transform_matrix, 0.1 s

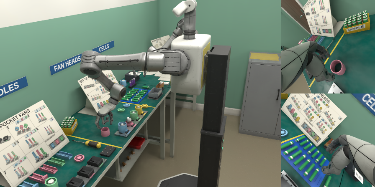R 573 -499 168, 1 0 -100, 96 26 1, 56, tips 13 15 134, 25 87 136, 7 87 136, -11 43 71. L 518 191 79, 0 0 -100, -50 -87 0, 61, tips 12 -12 134, 26 -89 136, 7 -90 135, -11 -43 71. Base. Camera -234 1318 863, 37 -84 -40, -92 -39 -4
right matrix: -0.263 0.965 0.005 0.573 0.965 0.262 0.004 -0.499 0.002 0.006 -1.000 0.168; gripper: 0.056; thumb: 0.013 0.015 0.134; index: 0.025 0.087 0.136; middle: 0.007 0.087 0.136; ring: -0.011 0.043 0.071
left matrix: 0.867 -0.498 -0.002 0.518 -0.498 -0.867 -0.001 0.191 -0.002 0.002 -1.000 0.079; gripper: 0.061; thumb: 0.012 -0.012 0.134; index: 0.026 -0.089 0.136; middle: 0.007 -0.090 0.135; ring: -0.011 -0.043 0.071
base: 0.000 0.000 0.000

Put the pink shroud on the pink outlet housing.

right matrix: -0.263 0.965 0.005 0.573 0.965 0.263 0.004 -0.499 0.003 0.006 -1.000 0.168; thumb: 0.013 0.014 0.134; index: 0.025 0.086 0.136; ring: -0.011 0.044 0.071
left matrix: 0.866 -0.501 -0.002 0.526 -0.501 -0.866 -0.002 0.185 -0.001 0.003 -1.000 0.054; middle: 0.007 -0.089 0.135
